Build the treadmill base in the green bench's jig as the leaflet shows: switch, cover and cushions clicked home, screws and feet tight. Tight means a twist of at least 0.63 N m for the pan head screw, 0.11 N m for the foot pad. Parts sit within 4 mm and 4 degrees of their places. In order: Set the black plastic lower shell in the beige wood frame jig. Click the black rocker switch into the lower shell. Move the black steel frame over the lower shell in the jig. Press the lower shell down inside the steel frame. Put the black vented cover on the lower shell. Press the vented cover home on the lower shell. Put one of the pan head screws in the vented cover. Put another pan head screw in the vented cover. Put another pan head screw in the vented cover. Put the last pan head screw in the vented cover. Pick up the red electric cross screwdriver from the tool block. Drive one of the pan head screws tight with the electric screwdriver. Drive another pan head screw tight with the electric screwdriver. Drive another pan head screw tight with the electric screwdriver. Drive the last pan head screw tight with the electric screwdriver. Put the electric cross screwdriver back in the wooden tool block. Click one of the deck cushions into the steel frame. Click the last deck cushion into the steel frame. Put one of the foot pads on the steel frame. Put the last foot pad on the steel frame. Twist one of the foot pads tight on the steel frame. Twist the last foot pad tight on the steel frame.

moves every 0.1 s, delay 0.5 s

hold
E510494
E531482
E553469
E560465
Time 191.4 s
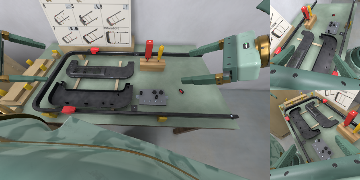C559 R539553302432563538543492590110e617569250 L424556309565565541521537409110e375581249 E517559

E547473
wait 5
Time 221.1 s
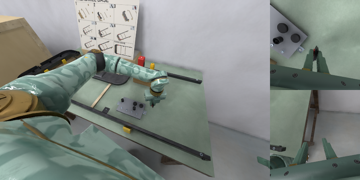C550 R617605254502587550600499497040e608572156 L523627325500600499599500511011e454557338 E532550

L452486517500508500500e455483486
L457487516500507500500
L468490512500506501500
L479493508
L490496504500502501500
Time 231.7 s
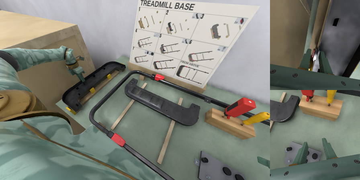C550 R617605254502587550600499497040e608571156 L395627378500600499585500447023e387544312 E532550

L506483498502500499500
L513489496503500498500
L521490494505500497500
L527488493507500496500
L524488493506500496500
L518491494504500496500
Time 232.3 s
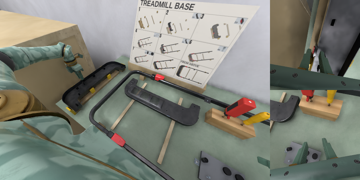C550 R617605254502587550600499497040e608571156 L396620378500600499585500447023e386543310 E532550

L509496497502500498500
L503499499
hold
hold
hold
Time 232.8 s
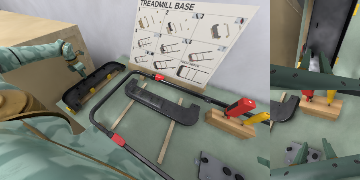C550 R617605254502587550600499497040e608571156 L406614375505600509585500447023e381542304 E532550

hold
L499501500
hold
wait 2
B500497500
B500486501
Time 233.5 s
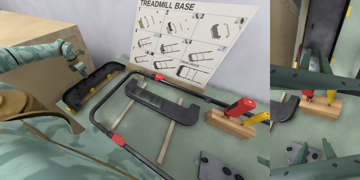C550 R617605254502587550600499497040e608571156 L408613374507599510585500447023e380541303 E532550

B500472502
B500462502
B499460502
B499466502
B500478502
hold
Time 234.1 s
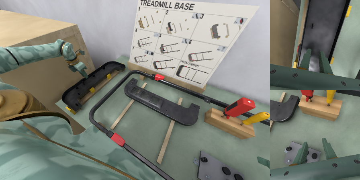C551 R617604254503587550600499497040e609571155 L409614374507599510585499447023e381541303 E532550

hold
hold
hold
hold
hold
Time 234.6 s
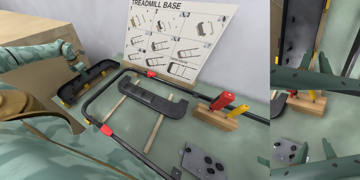C550 R616605254502587550600499497040e607572156 L408613375506599511585500447023e380541304 E532550

hold
hold
hold
L507500497502500499500
L516501495504500497500
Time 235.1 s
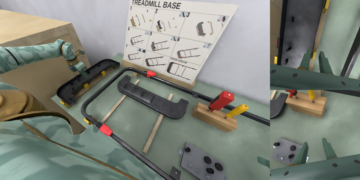C550 R617605254502587550600499497040e607571156 L408614375507599510585500447023e380541303 E532550

L529501491507500495500
L540501488510500494500
L548502485512501492500
L552502484513501491514
L551502485513500491500
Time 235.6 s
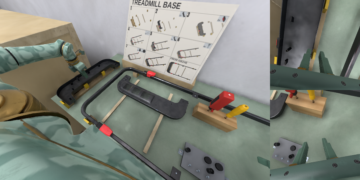C550 R617605254502587550600499497040e608571156 L409614374507599511585500447023e380541303 E532550

L548501486512500492503
L537501490509501493500
L524501493506501495500
L511500497
hold
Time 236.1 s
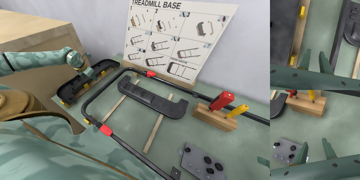C550 R617605254502587550600499497040e608571156 L430615368518594528585500447037e378541298 E532550

hold
hold
L501504502501500500500
L502509504
L504514506
